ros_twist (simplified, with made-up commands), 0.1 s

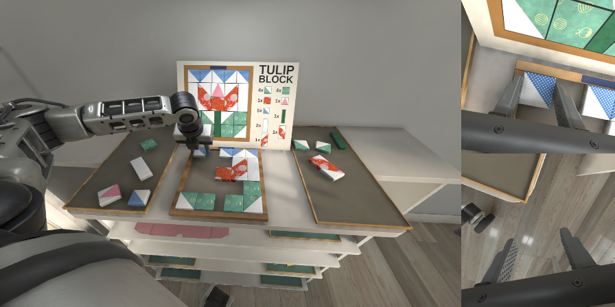R 472 -301 92, 0 0 -100, 87 -50 0, 60. L 451 351 31, 33 16 -93, 43 -90 0, 43. Base. Head 29 42. Camera 113 40 410, 65 36 -67, 48 -87 0

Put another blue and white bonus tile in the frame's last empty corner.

right_twist: {linear: {x: 0.000, y: 0.000, z: 0.000}, angular: {x: 0.00, y: 0.00, z: 0.00}}
right_gripper: {position: 0.060}
left_twist: {linear: {x: 0.000, y: 0.000, z: 0.000}, angular: {x: 0.03, y: 0.01, z: 0.00}}
left_gripper: {position: 0.060}
cmd_vel: {linear: {x: 0.000, y: 0.000}, angular: {z: 0.00}}
head: {pan: 0.00, tilt: 0.00}
